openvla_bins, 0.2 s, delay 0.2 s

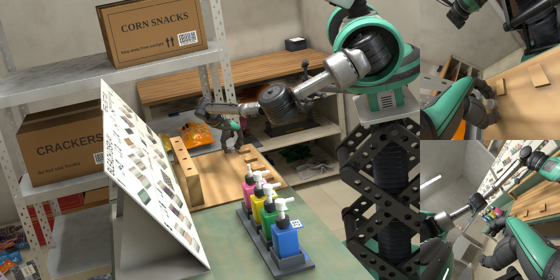R 372 -140 1716, 44 25 -86, -88 31 -37, 51, tips 15 14 124, 24 80 126, 6 80 125, -10 40 66, -21 39 60. L 82 29 1857, 4 86 50, -80 33 -50, 36, tips 15 -21 124, 23 -72 125, 6 -73 125, -10 -40 66, -21 -39 60. Base. Camera 707, -17 -92 -34

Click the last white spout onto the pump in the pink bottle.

128 128 128 128 128 128 135 128 128 128 128 128 128 128 128 128 128 128 128 128 128 128 128 128 128 128 128 128 70 128 126 128 128 130 128 128 130 128 128 128 128 128 128 128 128 128 128
